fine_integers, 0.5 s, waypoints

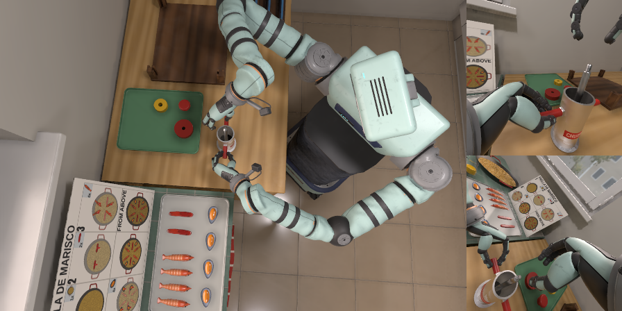R 495 -277 236, 7 -2 -100, 96 -28 7, 33, tips 13 16 105, 21 61 106, 5 61 106. L 531 -221 100, -54 -57 -61, -70 71 -4, 9, tips 13 -27 104, 17 -48 105, 4 -49 105. Base. Camera 648 -43 1067, -14 -16 -98, -75 66 0
49485,-27744,23596,24681,18554,646,3260,1271,1590,10469,2054,6095,10564,481,6127,10569,53125,-22074,10041,8463,-21101,4608,878,1305,-2683,10366,1721,-4790,10474,377,-4852,10515,0,0,0

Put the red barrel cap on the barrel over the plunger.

53488,-35292,17596,20621,20634,2128,7545,1275,-546,10483,2006,8269,10573,581,8363,10577,53114,-22115,10049,8501,-21090,4518,0,1338,-3621,10072,1688,-4306,10291,347,-4485,10306,-1,-5,2
